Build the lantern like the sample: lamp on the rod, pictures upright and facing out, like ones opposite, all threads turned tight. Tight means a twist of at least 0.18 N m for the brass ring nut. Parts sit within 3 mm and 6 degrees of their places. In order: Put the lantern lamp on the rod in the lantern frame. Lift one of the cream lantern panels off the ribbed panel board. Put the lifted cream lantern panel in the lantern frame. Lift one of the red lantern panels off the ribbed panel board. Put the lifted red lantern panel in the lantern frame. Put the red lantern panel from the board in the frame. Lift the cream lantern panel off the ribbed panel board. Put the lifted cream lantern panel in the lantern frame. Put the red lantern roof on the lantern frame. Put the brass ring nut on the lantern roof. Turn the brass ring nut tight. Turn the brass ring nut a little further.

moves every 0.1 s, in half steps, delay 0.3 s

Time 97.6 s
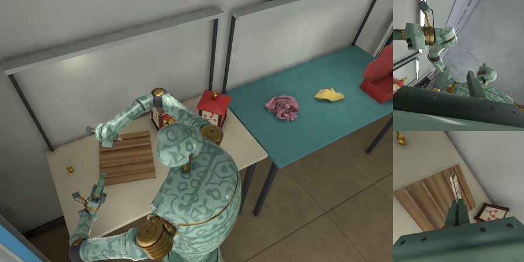C550 R403804488483588544503456590003e468747509 L406794427537420546512455412040e404794346

R537420425444496512500
R539418423445492513500
R540414422446490515500
R542412420448488513500
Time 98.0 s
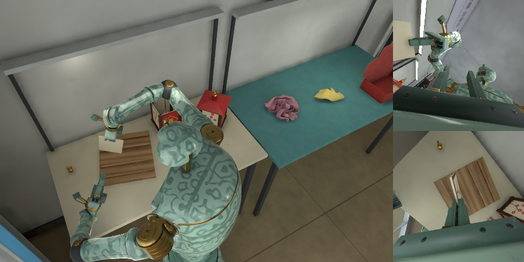C550 R409791475476596511505489599003e475744515 L406794427537420546512455412040e404794346

R539412423451486513500
R536420432458486512500
R528440449468488510500e518502510
R518460467479492507500
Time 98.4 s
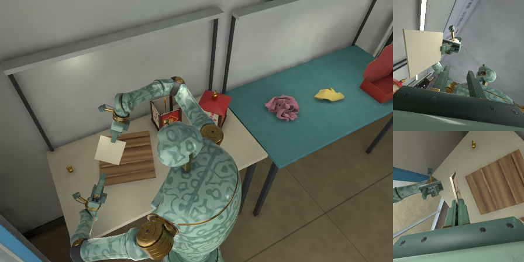C550 R418771457465589470495530595003e485744521 L407794427537420546512455412040e404794346

R508478483
hold
hold
R501500499499500501500
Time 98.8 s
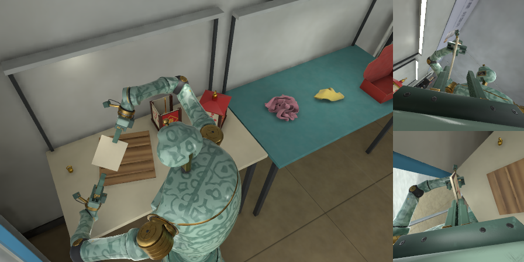C550 R422761449463581454488545589003e488744523 L407794427537420546512455412040e403794346

hold
hold
L501492507
L502482516
